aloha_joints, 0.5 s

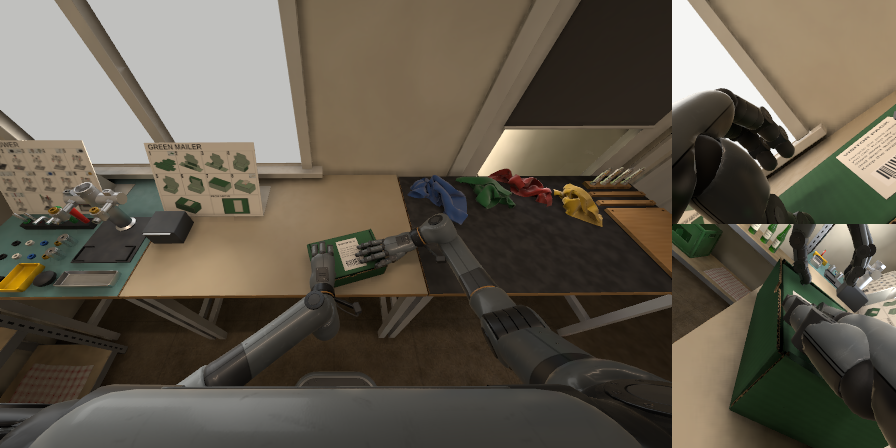R joints 22 24 -11 47 -99 82 66, 509 -171 839, -1 25 -97, -9 96 25, 28, tips 58 103 74, 33 143 96, 6 152 102, -22 144 97. L joints -2 22 -51 110 116 59 -99, 478 29 910, 66 5 -75, -74 -5 -66, 48, tips 17 -15 123, 27 -80 125, 6 -80 124, -16 -80 121. Torso joints 800. Base. Head 0 52. Camera 123 1 1548, 62 0 -79, 0 -100 0
[-0.043, 0.386, -0.898, 1.929, 2.023, 1.027, -1.726, 0.50, 0.017, -0.015, 0.123, 0.027, -0.080, 0.125, 0.006, -0.080, 0.124, -0.016, -0.080, 0.121, 0.384, 0.411, -0.185, 0.814, -1.732, 1.437, 1.160, 0.30, 0.058, 0.103, 0.074, 0.033, 0.143, 0.096, 0.006, 0.152, 0.102, -0.022, 0.144, 0.097, 0.800, 0.000, 0.000, 0.000, -0.001, 0.908]

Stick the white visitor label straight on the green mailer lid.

[-0.038, 0.380, -0.900, 1.904, 2.012, 1.025, -1.709, 0.64, 0.019, -0.001, 0.123, 0.027, -0.079, 0.125, 0.006, -0.080, 0.124, -0.016, -0.080, 0.121, 0.284, 0.433, -0.205, 0.963, -1.744, 1.424, 1.211, 0.25, 0.059, 0.103, 0.074, 0.034, 0.142, 0.097, 0.006, 0.145, 0.110, -0.022, 0.144, 0.097, 0.800, 0.000, 0.000, 0.000, -0.002, 0.908]
